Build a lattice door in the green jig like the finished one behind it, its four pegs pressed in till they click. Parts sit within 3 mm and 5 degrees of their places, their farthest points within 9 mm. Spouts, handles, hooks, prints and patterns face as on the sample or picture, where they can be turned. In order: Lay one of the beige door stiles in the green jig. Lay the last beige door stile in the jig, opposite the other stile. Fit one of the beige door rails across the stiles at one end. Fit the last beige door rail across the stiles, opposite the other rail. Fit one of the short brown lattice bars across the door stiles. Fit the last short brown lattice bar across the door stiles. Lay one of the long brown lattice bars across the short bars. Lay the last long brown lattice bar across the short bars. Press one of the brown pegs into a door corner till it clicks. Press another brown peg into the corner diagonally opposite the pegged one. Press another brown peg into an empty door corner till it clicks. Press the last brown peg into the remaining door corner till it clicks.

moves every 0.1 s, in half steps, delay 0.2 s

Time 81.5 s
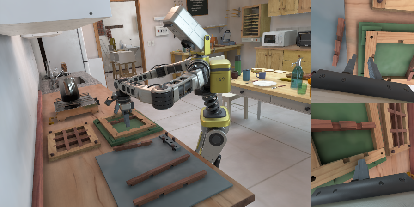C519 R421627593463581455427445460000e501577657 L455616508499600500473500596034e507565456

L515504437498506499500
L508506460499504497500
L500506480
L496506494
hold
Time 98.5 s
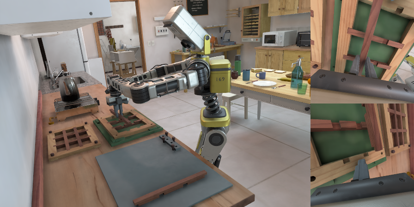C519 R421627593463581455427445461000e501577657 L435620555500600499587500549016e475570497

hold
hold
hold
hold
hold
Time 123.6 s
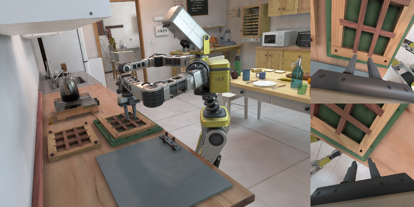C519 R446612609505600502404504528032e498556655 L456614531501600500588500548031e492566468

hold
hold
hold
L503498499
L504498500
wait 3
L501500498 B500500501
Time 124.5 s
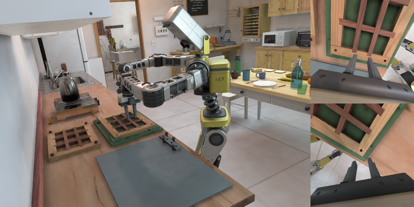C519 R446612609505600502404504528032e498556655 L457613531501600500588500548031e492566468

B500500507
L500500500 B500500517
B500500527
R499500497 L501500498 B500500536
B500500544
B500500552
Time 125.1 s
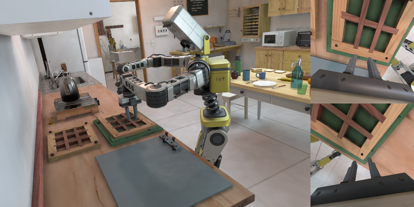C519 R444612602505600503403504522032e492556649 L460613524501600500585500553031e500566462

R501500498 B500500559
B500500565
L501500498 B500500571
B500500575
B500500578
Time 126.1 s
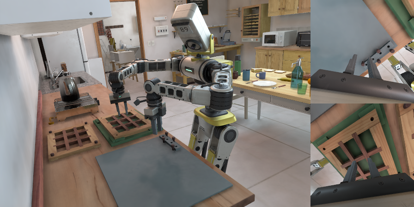C519 R446612536503600505404504471032e463556599 L498613476500600500547500588031e566565442

R500500500 B500500572
B500500568
B500500563
B500500556
B500500548
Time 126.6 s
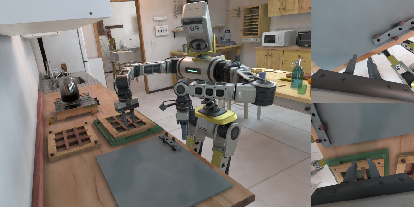C519 R460612503501600506416504446032e460556569 L527613460500600500521500598031e601565446

L498500500 B500500540
B500500532
R498500502 B500500523
L498500500 B500500514
hold
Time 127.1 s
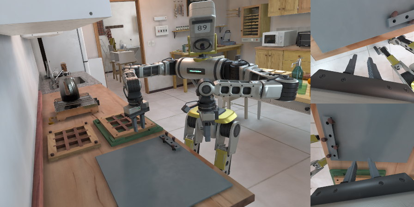C519 R473612486500600506426504433032e461556554 L545613455500600500505500600031e618566452

R498500500
hold
hold
hold
E496500
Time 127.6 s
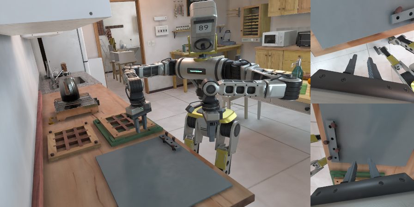C519 R474612485500600506427504432032e461556553 L547613454500600500503500600031e619566452

E480501
E453502
E420503
E389504
E366504
E353504
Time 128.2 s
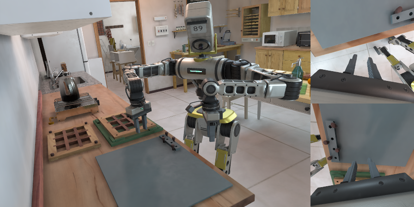C519 R474612485501600506427504432032e461556553 L547613454500600500503500600031e619566452

E351505
E360505
E380504
E410503
E445501
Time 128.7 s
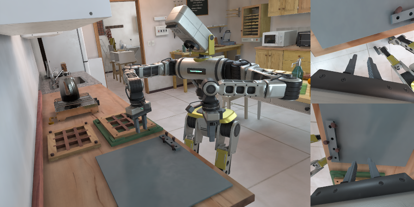C519 R474612485501600506427504432032e461556553 L547613454500600500503500600031e619566452

hold
hold
hold
hold
hold
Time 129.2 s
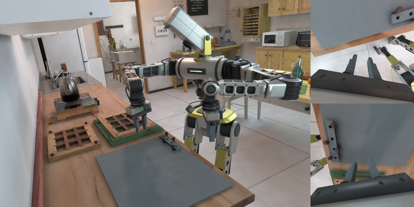C519 R474612485501600506427504432032e461556553 L547613454500600500503500600031e619566452

hold
R504500503 L504490501500500500540
R513500506 L512480500500500500540
R532500514498500500500 L529472497500500500540
R551500522496500501500 L548470495500500500510
R570500529496500501500 L566480494
R579498535496500499500 L581494492
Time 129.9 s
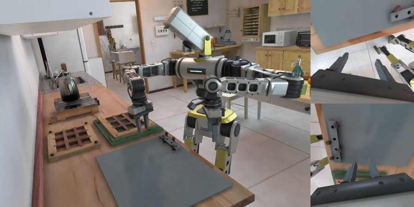C519 R478612487500600504427503432032e460556555 L551609454500600500503500600080e625564454

R573500534496500499500e494494509 L587500492
R560502527496500499500 L587500492
R538502517 L587500492
R519504508 L587502492
R508504501500500500500 L587502492
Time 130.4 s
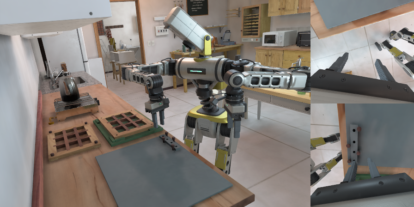C519 R496612495500600501427500432032e459555557 L571607452500600500503500600080e642562462

L583500493
L572500495
L556500494
L535500496
L517500497
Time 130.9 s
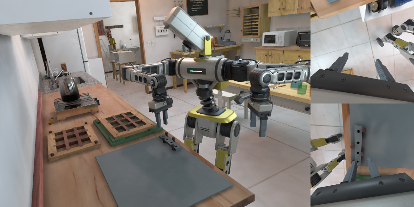C519 R498612496500600500427500432032e459555556 L595607450500600500503500600080e662558481

L506500499
hold
hold
hold
R500504500
R498510500498498500500
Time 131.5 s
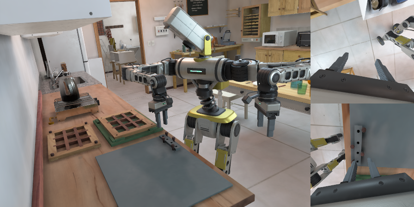C519 R498612496500600500427500432032e459555556 L599607450500600500503500600080e663557482

R498524500
R500536500500500500500
R500548500
R500552500
R500550500
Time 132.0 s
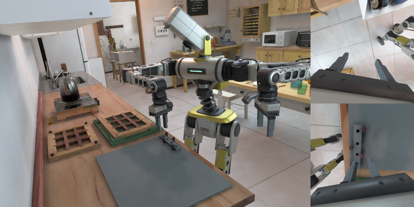C519 R498618496500600500427500431032e459558556 L599607450500600500503500600080e663557482

R500542500
R500528500
R500514498
hold
hold
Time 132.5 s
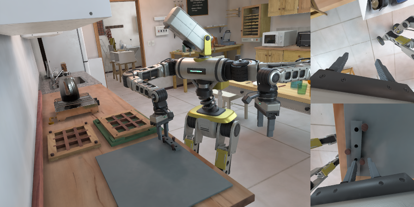C519 R498630496500600500427500431032e459565556 L599607450500600500503500600080e663557482

R500500502500500500468
hold
hold
hold
hold
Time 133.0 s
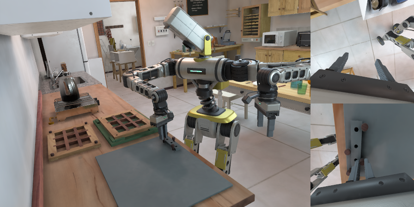C519 R498630496500600500427500431014e459565556 L599607450500600500503500600080e663557482

hold
R500492500e500486498
R498480500e500482498
R494458501
R485442505
R461444511
R438458519
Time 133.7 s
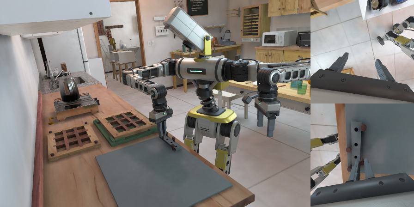C519 R496621496500600499427500432014e458560557 L599607449500600500503500600080e663558482

R416478525
R403494529
R397500528e473498560
R395500529e478494555 Le502506500
R395500529
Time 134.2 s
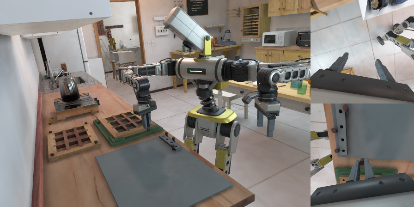C519 R477616502500600499427500431014e452558568 L599607450500600500503500600080e663558482

R397502530
R399500528
R403502529
R418510524
R438518519
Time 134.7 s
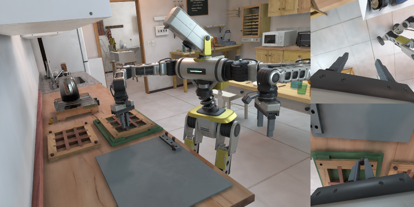C519 R446616511500600500427500431014e447558583 L599607450500600500503500600080e663558482

R464520510
R483518505
R494510501
Re502496500
hold
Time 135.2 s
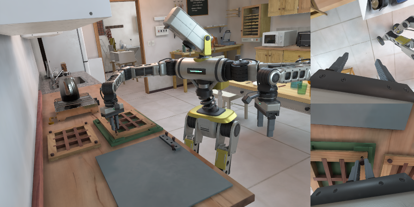C519 R436620514500600500427500431014e446561585 L599607449500600500503500600080e663558482

hold
hold
R502502500
R504504501
R504508501
R502510500
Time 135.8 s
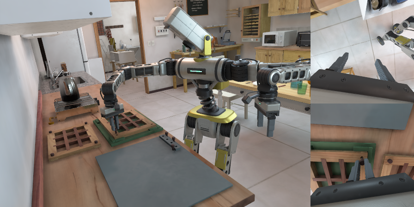C519 R437621514500600500427500431014e446560585 L599607450500600500503500600080e663558482

R500512500
R500512500
R500512500
R500512500
R500512500
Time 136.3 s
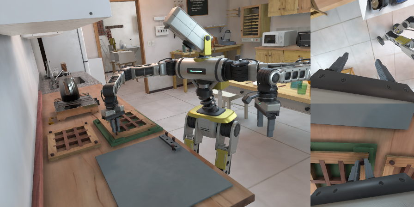C519 R437623514500600500427500431014e446562585 L599607450500600500503500600080e663558482

R500514500502500500500
R500518500
R502520500
R502520502
R504522503
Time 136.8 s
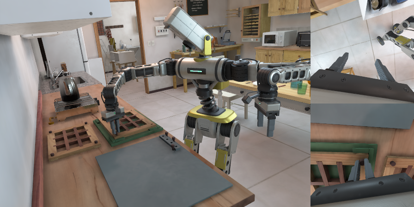C519 R437625514499600500427500432014e446562585 L599607450500600500503500600080e663558482

R504526503
R503530505
R503534507
R503536507
R502540509
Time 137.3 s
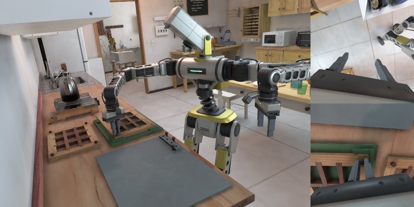C519 R437626514499600499427498432014e446563585 L599607450500600500503500600080e663558482

R502540509
R505542507
hold
hold
hold
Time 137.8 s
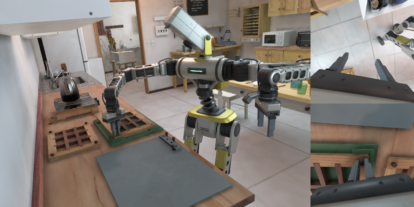C519 R437627514498600498427497432014e446564585 L599607450500600500503500600080e663558482

R503518505
R502504502505500497515e501492496
R502500500503500496500
hold
hold
hold
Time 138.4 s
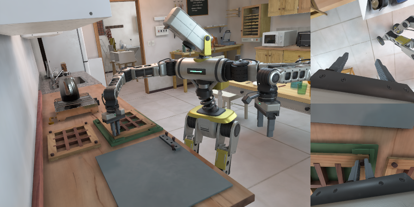C519 R437627514499600500427499432014e446563585 L599607449500600500503500600080e663559482

hold
hold
hold
hold
R500492500
R502480500
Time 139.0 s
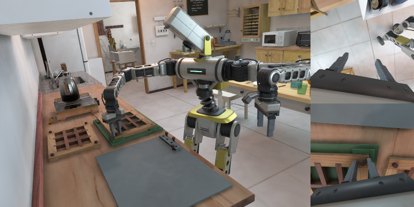C519 R437627514500600500427500432029e446563585 L599607450500600500503500600080e663558482

R510460500
R523444498500500500503
R547442497
R572450495
R591470494
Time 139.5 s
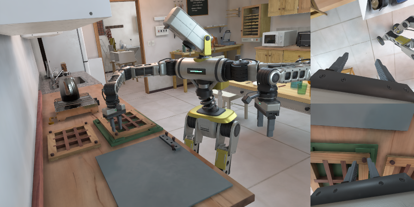C519 R441618514500600500427500432032e446558586 L599607450500600500503500600080e663558482

R599490494e505486483
R603500493 Le502496502
R605500493
R605500493
R605502493
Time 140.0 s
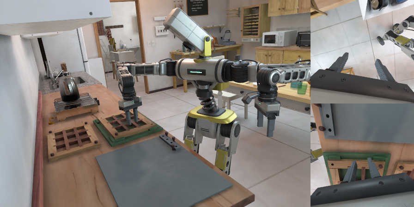C519 R466612512499600500427500432032e448554580 L599607449500600500503500600080e663558482

R605500493
R601500494
R587500494
R568500494
R541502497
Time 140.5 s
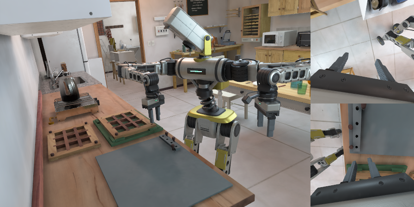C519 R494612510499600500427500432032e453554567 L599607450500600500503500600080e663558482

R520502500
hold
hold
hold
hold
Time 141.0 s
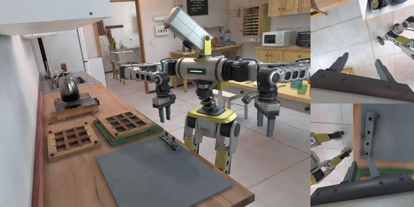C519 R502613510500600500427500432032e454554563 L599607450500600500503500600080e663558482

hold
R500504498
R500508498
R500522500500498500500
R500536500
R500548500
R500552500
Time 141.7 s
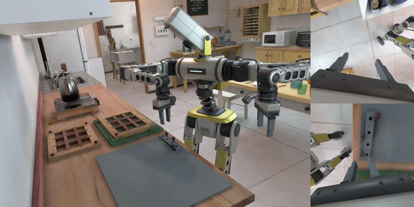C519 R502617509500600500428500431032e454557563 L599607450500600500503500600080e663558482

R500550500
R500542500
R500528500
R500514500
hold
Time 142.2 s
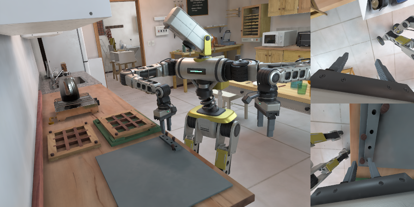C519 R502629509500600500428500431032e455563562 L599607450500600500503500600080e663558482

hold
R500500500500500500468
hold
hold
hold
hold
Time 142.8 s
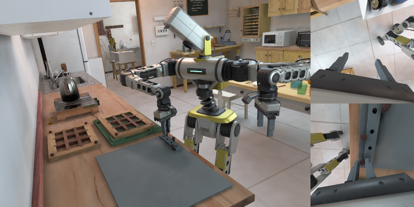C519 R502630509500600500428500431014e455564562 L599607450500600500503500600080e663558482

hold
R500490500
R498478500
R493456505
R484442511e488460522
R461446525e480466541
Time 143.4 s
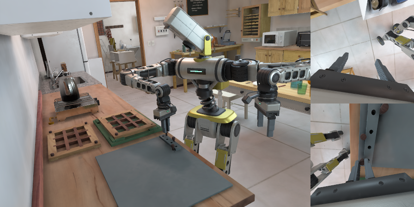C519 R502626509500600500428500431014e455563563 L599607449500600500503500600080e663558482

R440462540e469480570
R425482555e468494586
R417494566e469500602
R416498572e476500609
R421500577e486500609
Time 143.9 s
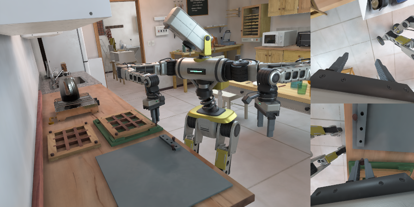C519 R485616522500600500428500431014e447556583 L599607449500600500503500600080e663558482

R424500582
R428502584
R433500587
R440500593
R445500598
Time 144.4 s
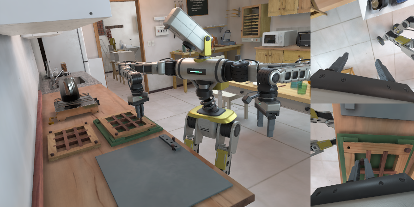C519 R465616544500600500428500431014e446558614 L599607449500600500503500600080e663558482

R451502601
R457502602
R461500603
R466500606
R472500607
